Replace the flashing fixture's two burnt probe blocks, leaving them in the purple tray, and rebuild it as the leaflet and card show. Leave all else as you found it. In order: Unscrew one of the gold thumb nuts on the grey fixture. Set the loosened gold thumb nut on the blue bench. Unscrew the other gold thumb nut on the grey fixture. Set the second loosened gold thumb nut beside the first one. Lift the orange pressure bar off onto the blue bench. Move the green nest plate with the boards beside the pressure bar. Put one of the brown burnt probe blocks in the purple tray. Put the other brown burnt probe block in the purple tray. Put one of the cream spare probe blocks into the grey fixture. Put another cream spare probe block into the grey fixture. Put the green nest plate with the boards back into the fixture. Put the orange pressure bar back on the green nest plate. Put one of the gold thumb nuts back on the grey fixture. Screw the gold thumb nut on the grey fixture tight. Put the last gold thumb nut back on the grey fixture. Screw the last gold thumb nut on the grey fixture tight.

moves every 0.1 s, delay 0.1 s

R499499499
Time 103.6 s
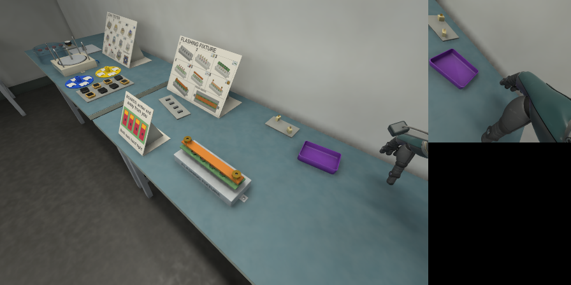C545 R623605332500600501545500590096t515488623i521606624m504606625r487607622l472604602e614583230

B501504503
B503515512
R497499501 B505531523
B506545534
B507555541
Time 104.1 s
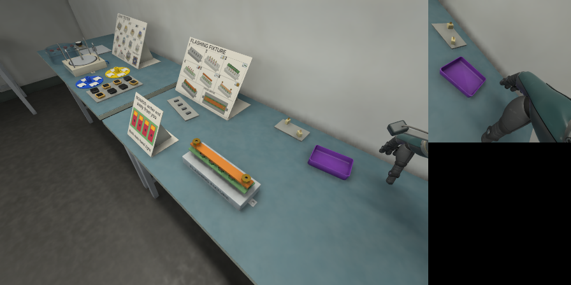C545 R622605333500600501544500590096t515488623i521606624m504606625r487607622l472604602e613583232

B508559545
B508559544
B507553540
B506544533
B504531524
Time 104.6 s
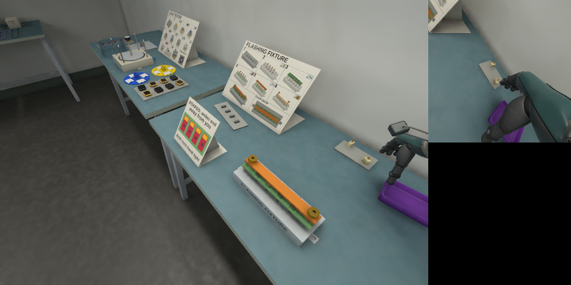C545 R623605331500600500545500590096t515488623i521606624m504606625r487607622l472604602e617583226

B502516513
hold
hold
hold
hold
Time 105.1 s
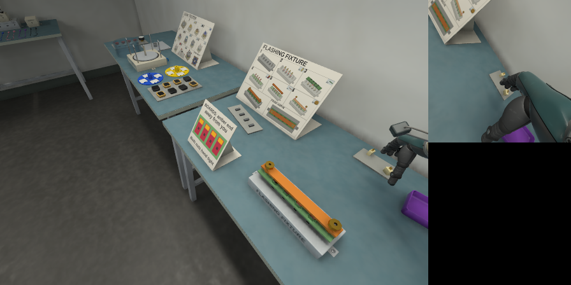C545 R624605331500600501545500589096t515488623i521606624m504606625r487607622l472604602e614583230

hold
hold
hold
hold
R498499500
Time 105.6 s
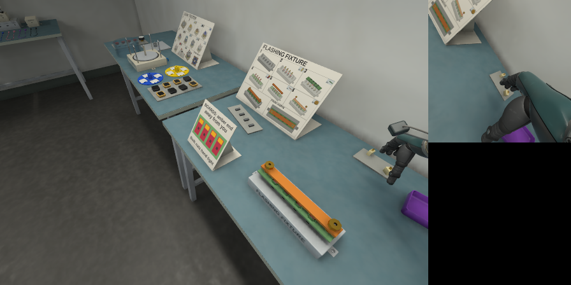C545 R623605332500600500545500590096t515488623i521606624m504606625r487607622l472604602e614583230

R489501503
R471504511499499501500
R446507519498498502500e490505526
R423507525497497502500e486504536
R406506525497497502500e480504544
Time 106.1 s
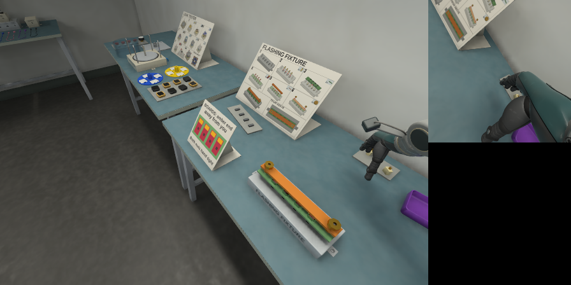C545 R603608339498600498542503591096t515488623i521606624m504606625r487607622l472604602e610585240

R397503521499497501500e475504547
R396499514500498499500e472501547
R404497506501498498500e471499543
R420495500502498498500e473499535
R440496497503498499500e479498525
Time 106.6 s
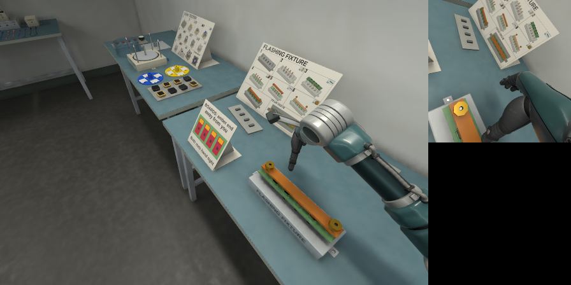C545 R557608346499600498539503592096t515488623i521606624m504606625r487607622l472604602e600586260

R464498496e487498515
R485498498
R496499499500500500500
hold
hold
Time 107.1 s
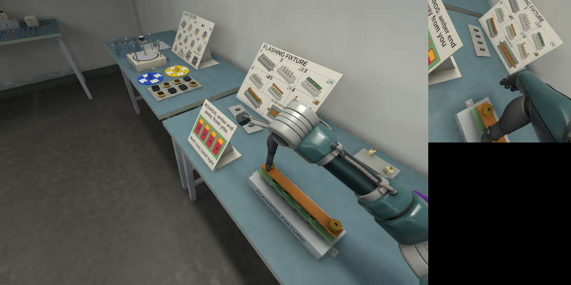C545 R544607345500600500538500593096t515488623i521606624m504606625r487607622l472604602e593585268

hold
hold
hold
R498500499
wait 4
Ri501500500r500494501l500499500
Ri502500500m501500500r500467498l502482507
Rm502500500r502439474l505451500
Ri502500500r502445453l507438474
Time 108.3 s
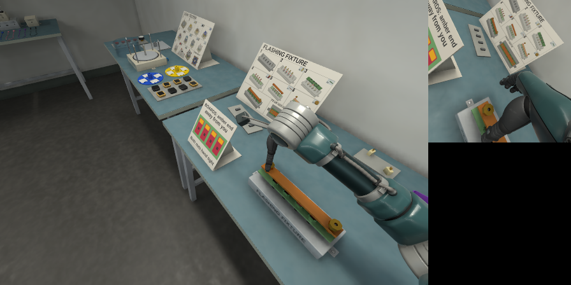C545 R544607345500600500538500593096t515488623i522605624m504606625r487595623l472599604e593585268

Rr505470452l505457454
Rr502495473l503486462
Rr500499491l501500481
Rr500500495l501501493
Rt500505501i500492501m500495500
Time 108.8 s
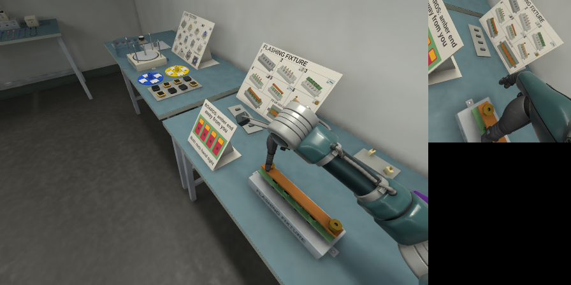C545 R544607345500600500538500593096t515488623i524605624m506606625r490540570l479539562e593585268

R499501500t500510501i500486501m500489500
R499504500t500511501i500486500m500488500
R499506499t500513500i500489500m500488500
R499506499t500513500i500488500m500488500
R499506499t500512500i500487500m500488500
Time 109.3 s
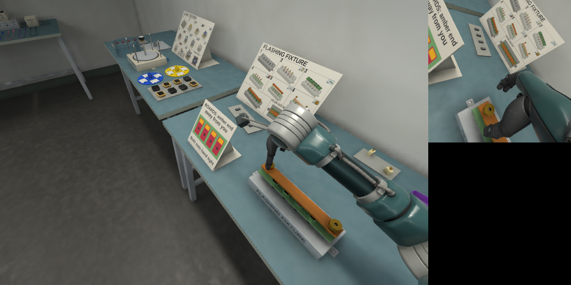C545 R544609345500600500538500593072t515503624i524587625m506591625r490540567l479539560e593586267

R500507499t500513500i500488500m500488500
R500508499t500511500i500495500m500488500
R500509499t500508500i500496500m500495500
R500509499t500502500m501496500
R500508499t500501500
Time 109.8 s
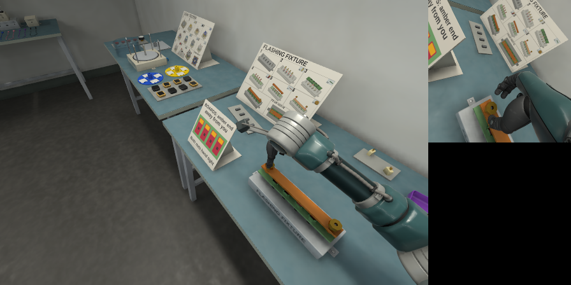C545 R545613344500600500538500593041t515519624i524574625m506575625r490540567l479539560e594588265

R499508499t501513498i499492499m500491498r500500498l500500498
R499508499t500502500i500499500m500499500r500500499l500499500
R499508499t500499500i500502500
R500507499t499494501l500500501
R500506499
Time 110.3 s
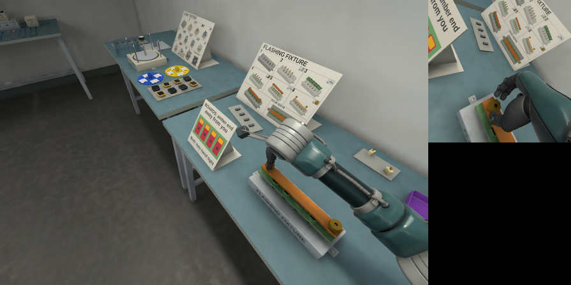C545 R545617344500600500538500593033t515523624i524571625m506572625r491540566l479539559e594590264

R499506500
R499505500
R498503499
R499501499
hold
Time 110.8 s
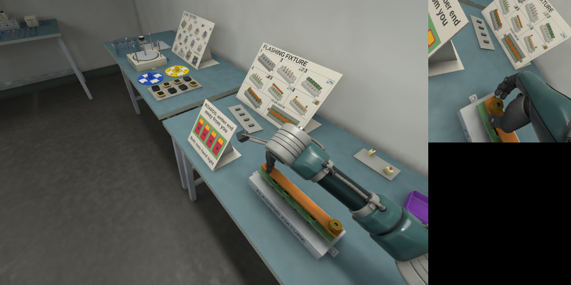C545 R545620344500600500538500593038t515520625i524573625m507573625r491540566l479539560e594592263

hold
hold
R490500496
R483500493
R480499494
R482499494e494499506
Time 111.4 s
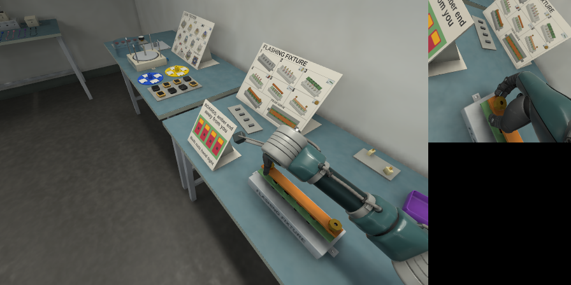C545 R542620343500600500538500592040t515520625i524573625m506578626r491540566l479539560e591593265

R485500490m500494499
R490499486m500492498
R497500482m499491498
R506500481m499491498
R519500482m498493498
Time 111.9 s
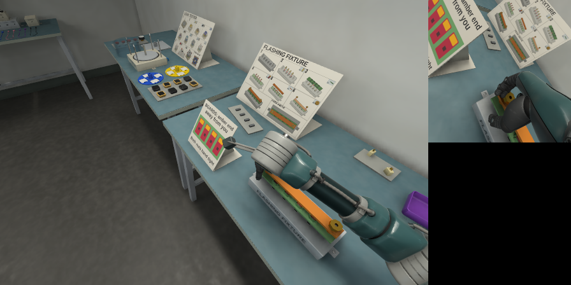C545 R537620337500600500537500593039t515520625i524573625m508575625r491540566l479539560e593594263

R531501485m498495499
R530502494m498501501
R521501504m499503502
R513501512i500504501m500505501
R506500516i500505501m501504501
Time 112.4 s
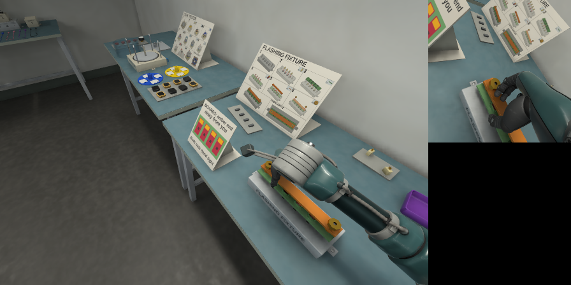C545 R548621334500600500537500593034t515520625i523569625m505569624r491540566l479539560e599593256

R497500516i501507501e495495511
R487499515i501507501
R477499513
R470499511i502502500
R473499505i501497500
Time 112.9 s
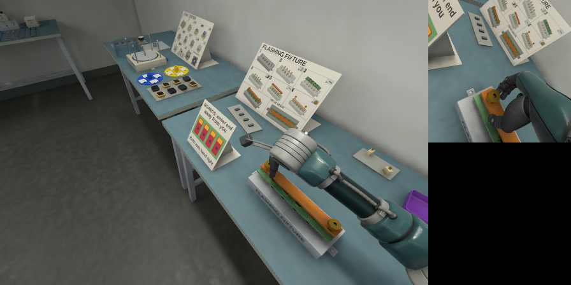C545 R546620341500600500538500592041t515520625i523579626m506573625r491540566l479539560e595591262

R478499498i500497500
R486499490i500496500
R491499485m500493498
R498500482m500492498
R506500482m499491498
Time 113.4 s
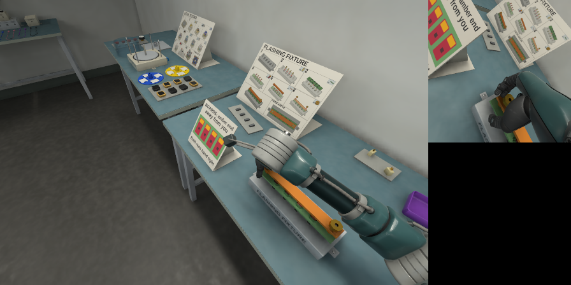C545 R537620339500600500537500593040t515520625i524574626m508577626r491540566l479539560e592593264

R519500483
R530500485m498496499e523495477
R530502493
R522502503i499502500m499503501
R513501512i499505500m500504501
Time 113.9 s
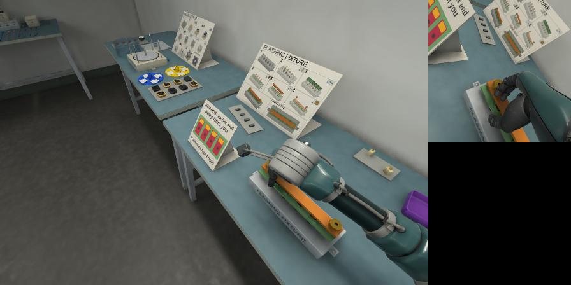C545 R547620333500600500537500593034t515520625i524569625m506569624r491540566l479539560e599592256

R506500517m500504501
R496500517i500507501
R487499515i501506501
R477498512i501505500
R471499510i502501500
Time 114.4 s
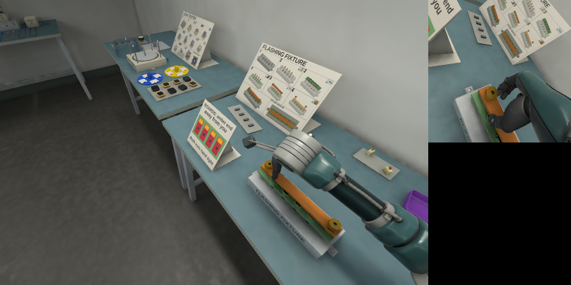C545 R547620340500600500538500592040t515520625i522577626m506573625r491540566l479539560e595592262

R473499504i502497500
R478500498i501496500
R485500491i500497500m501493499
R491499485m501492499
R498499482i499499500m500491498e507500493
